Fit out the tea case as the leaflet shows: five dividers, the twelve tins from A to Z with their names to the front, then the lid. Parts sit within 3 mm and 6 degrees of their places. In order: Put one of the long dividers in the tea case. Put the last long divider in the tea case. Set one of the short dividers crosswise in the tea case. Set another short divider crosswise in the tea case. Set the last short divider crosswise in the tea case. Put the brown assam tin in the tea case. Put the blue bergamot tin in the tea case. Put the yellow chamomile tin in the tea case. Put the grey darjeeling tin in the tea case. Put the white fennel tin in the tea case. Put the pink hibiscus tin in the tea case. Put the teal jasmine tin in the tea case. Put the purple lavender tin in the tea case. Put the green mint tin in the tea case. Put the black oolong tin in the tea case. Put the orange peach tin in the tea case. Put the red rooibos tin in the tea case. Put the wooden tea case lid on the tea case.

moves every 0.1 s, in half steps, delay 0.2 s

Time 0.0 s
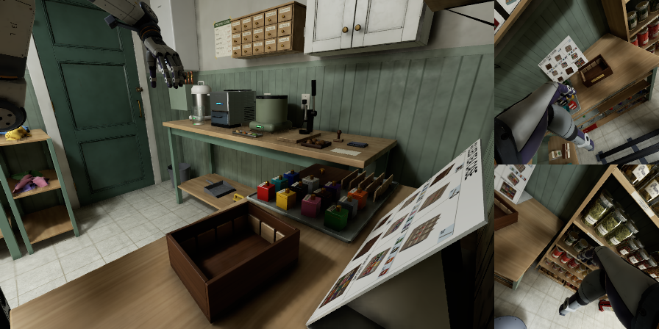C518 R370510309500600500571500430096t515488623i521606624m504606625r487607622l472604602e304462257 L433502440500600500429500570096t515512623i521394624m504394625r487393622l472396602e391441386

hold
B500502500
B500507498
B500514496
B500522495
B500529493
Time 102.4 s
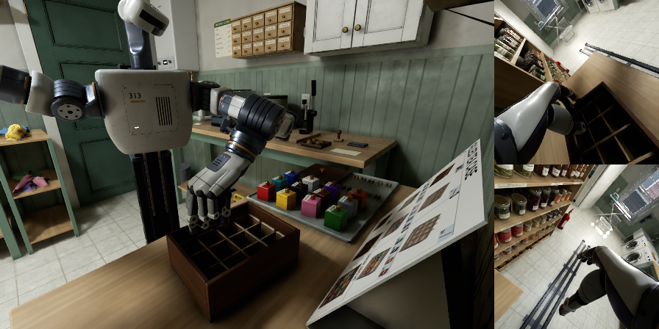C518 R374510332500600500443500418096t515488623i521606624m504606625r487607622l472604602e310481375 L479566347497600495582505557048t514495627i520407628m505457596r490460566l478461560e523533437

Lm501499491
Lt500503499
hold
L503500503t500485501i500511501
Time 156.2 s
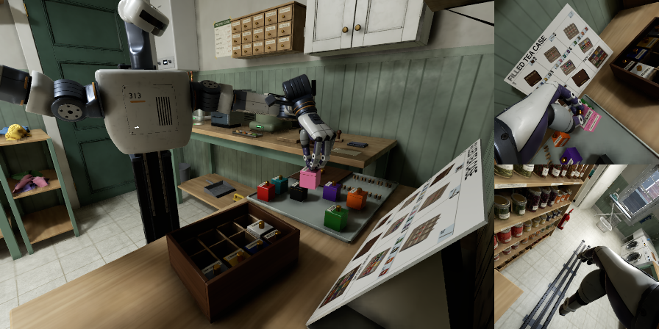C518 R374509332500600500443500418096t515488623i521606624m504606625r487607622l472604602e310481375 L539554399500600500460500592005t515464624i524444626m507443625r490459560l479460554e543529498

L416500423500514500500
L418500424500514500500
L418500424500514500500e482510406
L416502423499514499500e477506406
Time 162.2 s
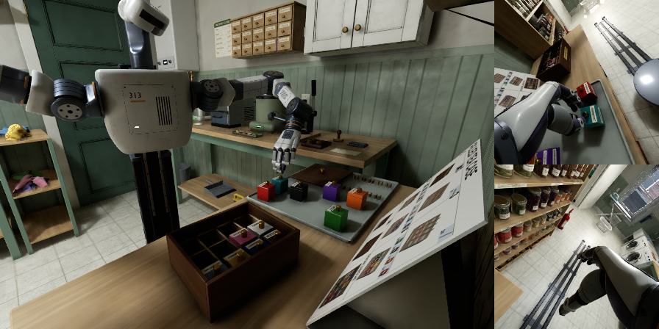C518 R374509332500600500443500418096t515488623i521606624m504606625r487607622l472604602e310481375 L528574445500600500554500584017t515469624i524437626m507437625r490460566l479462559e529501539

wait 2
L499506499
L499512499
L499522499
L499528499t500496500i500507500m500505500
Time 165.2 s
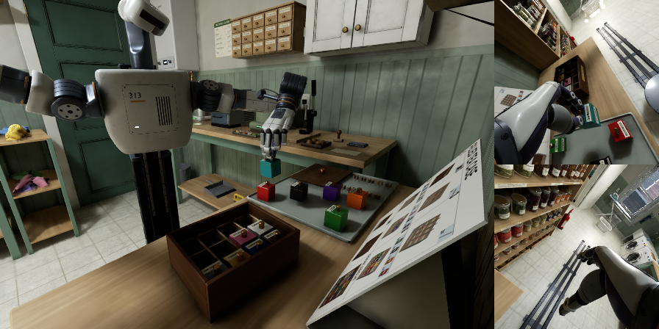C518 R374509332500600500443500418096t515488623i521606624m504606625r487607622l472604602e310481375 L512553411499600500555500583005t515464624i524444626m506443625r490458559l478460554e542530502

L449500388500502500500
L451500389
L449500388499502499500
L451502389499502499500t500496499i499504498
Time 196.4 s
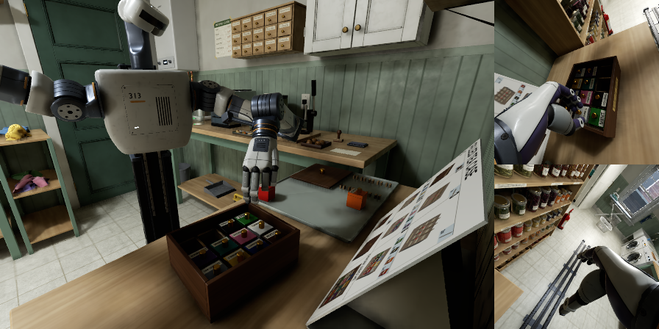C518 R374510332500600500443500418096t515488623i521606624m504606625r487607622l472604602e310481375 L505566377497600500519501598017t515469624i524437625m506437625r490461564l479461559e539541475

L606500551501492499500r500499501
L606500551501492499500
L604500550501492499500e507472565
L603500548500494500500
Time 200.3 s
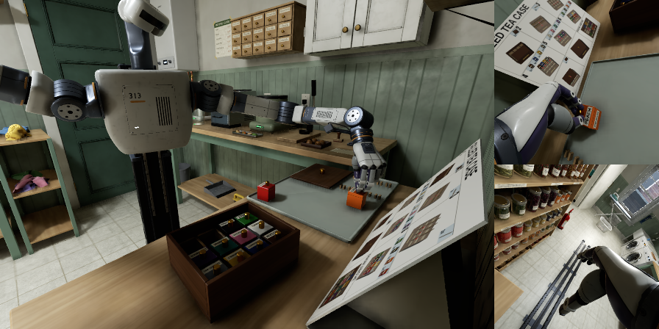C518 R374510332500600500443500418096t515488623i521606624m504606625r487607622l472604602e310481375 L584578415500600500501500600006t515465624i524443625m506445625r490459561l479460556e542532506

L481398491m500501499r500500499l500500499
L461414480t500496499i499503499
L438444469500502500500t500495499
L417470457r500499499l500499499
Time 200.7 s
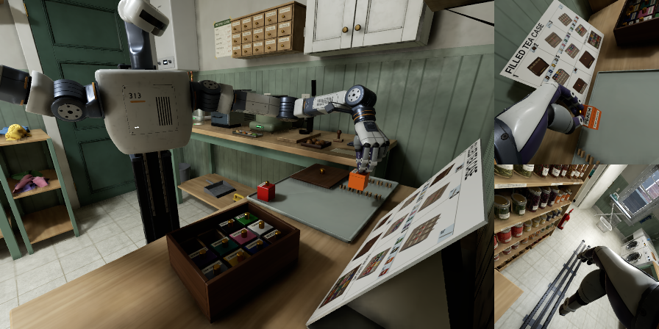C518 R374509332500600500443500418096t515488623i521606624m504606625r487607622l472604602e310481375 L582558414500600500501500600006t515465624i524443625m506445625r490459561l479460555e543527505

L405490451500502500500
L397498446499504501500
L394500446e502506477
L394500446
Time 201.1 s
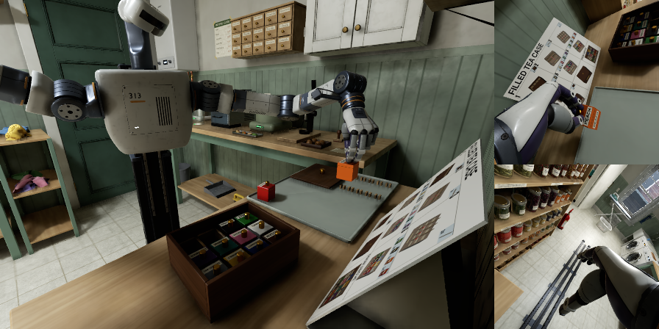C518 R374509332500600500443500418096t515488623i521606624m504606625r487607622l472604602e310481375 L565553405501600500502500600006t514464624i523443625m506444625r490458560l478459554e543528502

L395498447500502500500
L394500446500504500500
L394500446500504500500
L395500447
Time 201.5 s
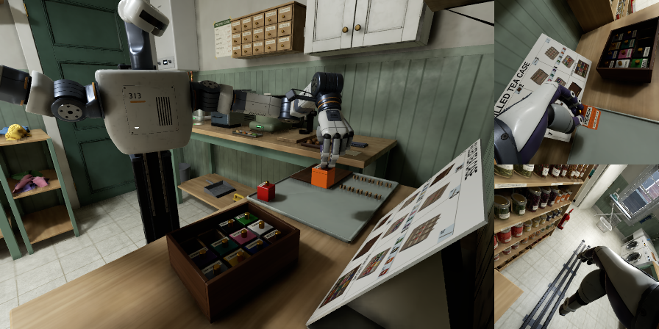C518 R374509332500600500443500418096t515488623i521606624m504606625r487607622l472604602e310481375 L544553394500600500504500600006t514464624i523443625m506444625r490458560l478459554e543530495

L394500446501504501500
L397498446
L397500446e487510421
L394500446499502501500e483508420
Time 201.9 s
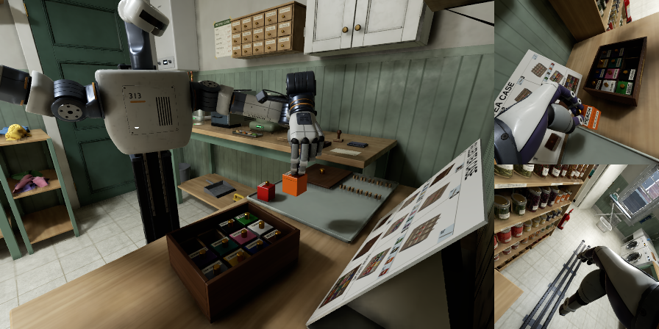C518 R374509332500600500443500418096t515488623i521606624m504606625r487607622l472604602e310481375 L523553384500600500507500600006t514464624i523443625m506444625r490458560l478459554e542534480

L395500447497504500500
L394502449
L394504446500504500500
L400510449
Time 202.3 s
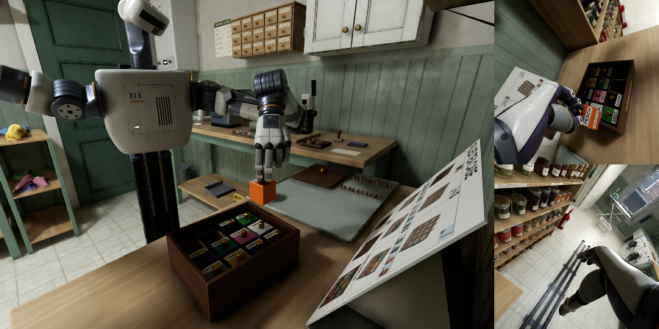C518 R374509332500600500443500418096t515488623i521606624m504606625r487607622l472604602e310481375 L501553373500600500509500600006t514464624i523443625m506444625r490458560l478459554e537536463

L408520454500502500500
L431522465
L453520477500502500500
L476510488
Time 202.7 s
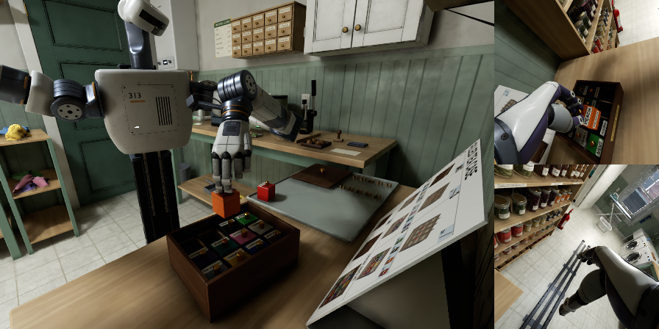C518 R373510332500600500443500418096t515488623i521606624m504606625r487607622l472604602e310481375 L482556363500600500510500599006t514464624i523443625m506444625r490458560l478459554e529538448

L490504496
hold
L500500500
hold
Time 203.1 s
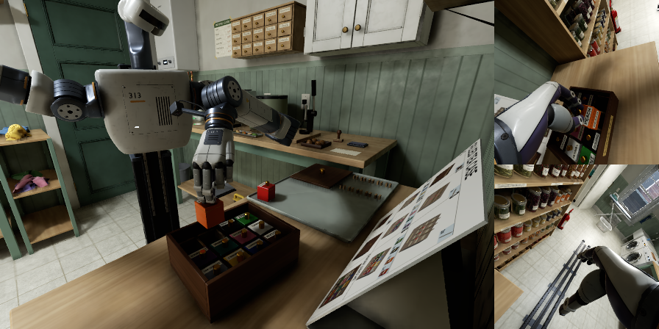C518 R374510332500600500443500418096t515488623i521606624m504606625r487607622l472604602e310481375 L477558361500600500511500599006t514464624i523443625m506444625r490458560l478459554e527539446

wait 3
L501506501499500501500
L501514501499502501500
L501530501499504504500
L501544501499504504500
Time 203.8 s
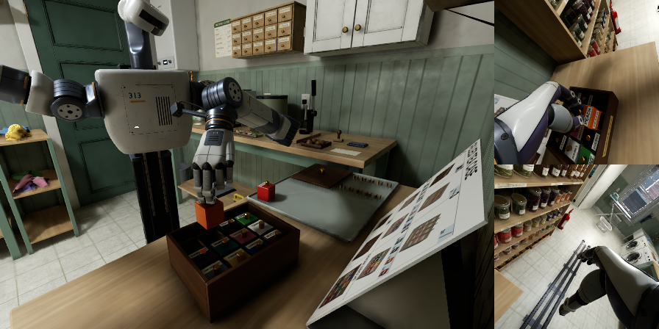C518 R374510332500600500443500418096t515488623i521606624m504606625r487607622l472604602e310481375 L477559361499600500511501599006t514464624i523443625m506444625r490458560l478459554e528540447

L500558500e503526523
L500560500
L500558500
L500552500
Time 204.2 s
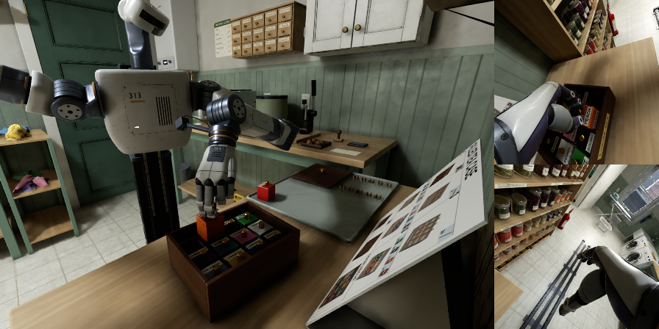C518 R374510332500600500443500418096t515488623i521606624m504606625r487607622l472604602e310481375 L477570361497600499513501599006t514464624i523443625m506444625r490458560l478459554e528545450

L500538500
L500524500
L500510500
hold
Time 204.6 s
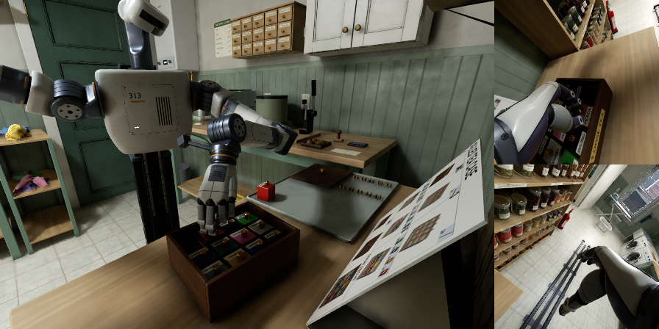C518 R374510332500600500443500418096t515488623i521606624m504606625r487607622l472604602e310481375 L477578361497600499513501599006t514464624i523443625m506444625r490458560l478459554e527549452

hold
Lt500497499m500501500
Lt500499500i500501500m500501500
Lt500501500i500499500m500499500
Lt500502500i500498500m500497500
Lt500502500i500498500
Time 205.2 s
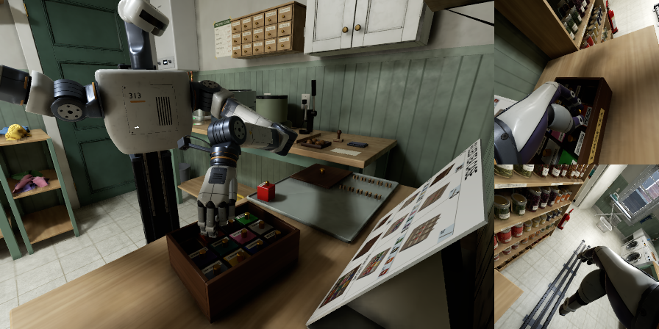C518 R374510332500600500443500418096t515488623i521606624m504606625r487607622l472604602e310481375 L477578361497600499513501599006t514465624i524443626m506444625r490458560l478459554e527549453

hold
L500496500
L500476500
L500454500t501500500i500499500m500499500r500500502l500500501
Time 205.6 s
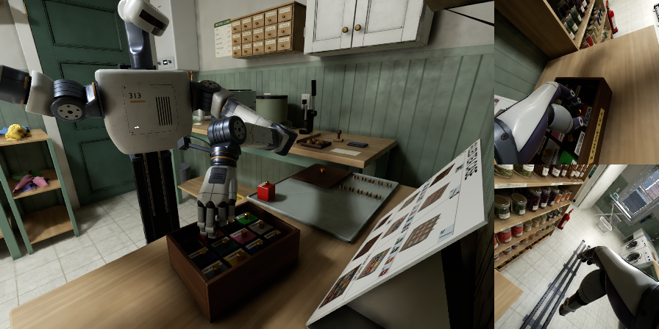C518 R374510332500600500443500418096t515488623i521606624m504606625r487607622l472604602e310481375 L477578361497600499513501599011t514467624i524440626m506441625r490458560l478459554e527549452

L500440500m500498500l500500502
L500440500r500500503
L500460500l500500502
L500484500r500500502
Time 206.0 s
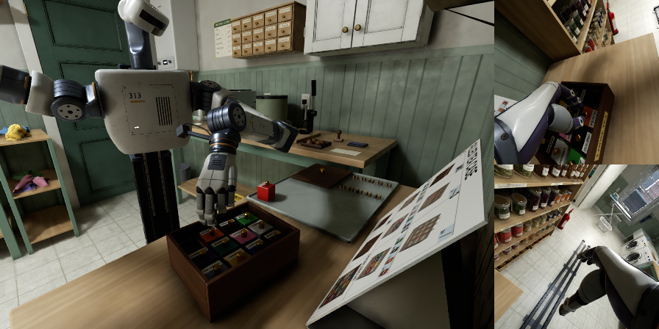C518 R374510332500600500443500418096t515488623i521606624m504606625r487607622l472604602e310481375 L477568361497600499513502599012t515467624i524440626m506440625r490458562l478459556e528545450

Lr500500502l500500502
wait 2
Lt500501501i500498501m500501499
Lt500511502i500487502m499507494r500501501
Lt500526502i499471502m499518476l500501500
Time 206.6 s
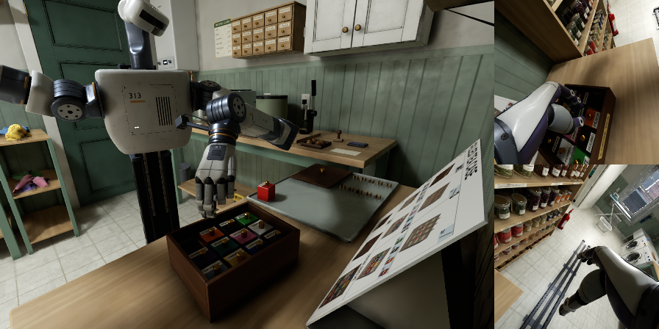C518 R374510332500600500443500418096t515488623i521606624m504606625r487607622l472604602e310481375 L477566361497600499513501599012t515467624i524439626m506440625r490458564l478459558e528544450

Lt500536500i496464499m500515461l501501501
Lt500534497i492470496m501507461r500501501l501501501
Lt500522496i494482496m501501477
Li495492497m501501491l500501501
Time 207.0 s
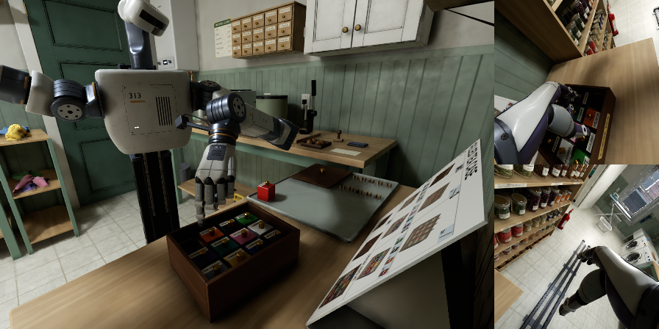C518 R374510332500600500443500418096t515488623i521606624m504606625r487607622l472604602e310481375 L477566361497600499513501599057t515502626i520402626m506457586r490459565l479460559e528544450

Li498498499m500500495
hold
L500500503500502500500t501488501i500506501
L504500510500506500500t500483502i500512501
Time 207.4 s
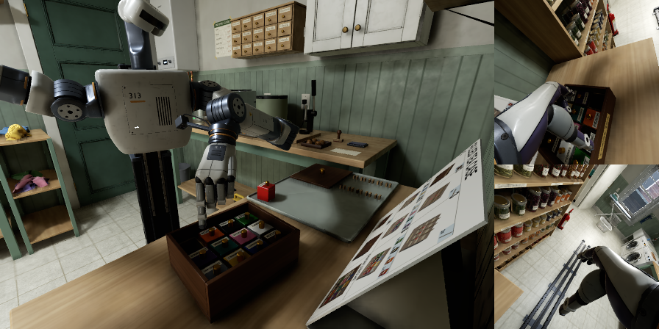C518 R374510332500600500443500418096t515488623i521606624m504606625r487607622l472604602e310481375 L477566361497600499513501599070t515512623i515397625m506457575r490460566l478461560e528544450

L510500521500510500500t500485501i500511500
L522500540500520500500t500488500
L531500560500528500500t500489500i500508499
L540500574500536500500t500487500i500512500
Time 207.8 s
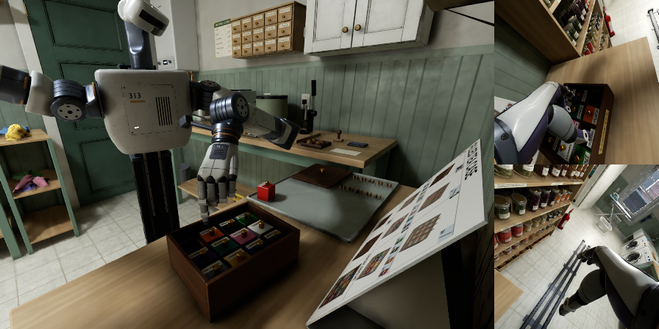C518 R373510332500600500443500418096t515488623i521606624m504606625r487607622l472604602e310481375 L479566365498600499521501598046t515494625i515410625m506457574r490460566l478461560e530544454

L544500584500540500500t500489500i500512500
L546500585500542500500t500491500i500512500
L545500587500542500500t500492500i500512500
L545500587501544499500t500491500i500511500
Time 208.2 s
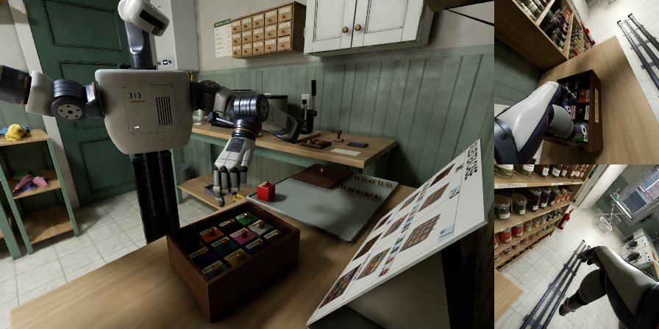C518 R374509332500600500443500418096t515488623i521606624m504606625r487607622l472604602e310481375 L488566381498600499546502589025t515481625i515424625m506457574r490460566l478461560e538542471

L547500587501544499500t500498499i500504499
L546500585500544500500t500495499i500506499m500500497r500500497l501500498e513472582
L546500585500542500500t500499500i500502500m500499500r499500500l501500500
L545500587501542499500t500495499i500505499m500500498r500499498l500500499
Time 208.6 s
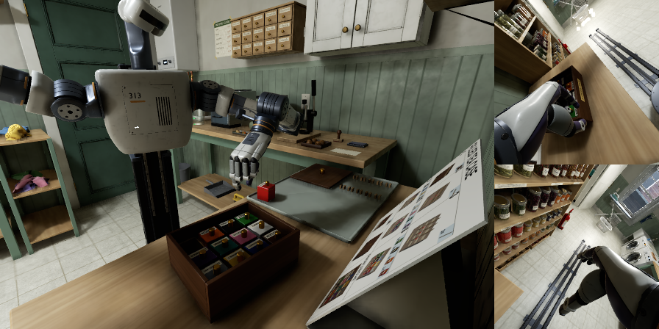C518 R374509332500600500443500418096t515488623i521606624m504606625r487607622l472604602e310481375 L497566398499600499570501571014t515474624i515433625m506457574r490460566l479461559e541538489

L546502588501544499500t500501500i500498500m500500502r500500501l500500501
L546506588501544499500t500497499i500503499m500500501l500499500
L546514585503542500500t500502501i500497501m500500502l500500501
L541528578503540500500t500497500i500503500m500500499r500500499l500500499
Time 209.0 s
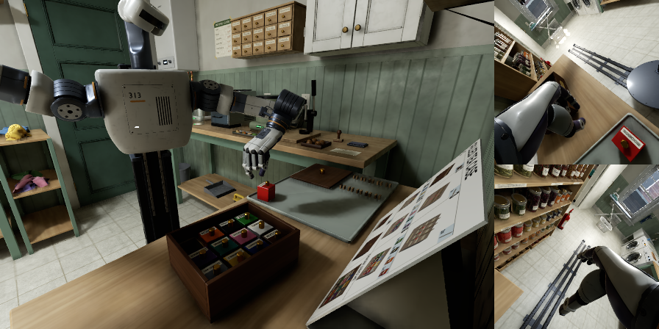C518 R374510332500600500443500418096t515488623i521606624m504606625r487607622l472604602e310481375 L506566416500600499588501548011t515472624i516435625m506457574r490460565l479461559e542532503

L536538567503534500500t500497500m500500497r500500497l500500497
L527538547501524499500t500499500i499499500m500500501r500500501l500500501
L516528529500514500500t500502501i499498501m500500502l500500502
L507516513r500500502l500500502
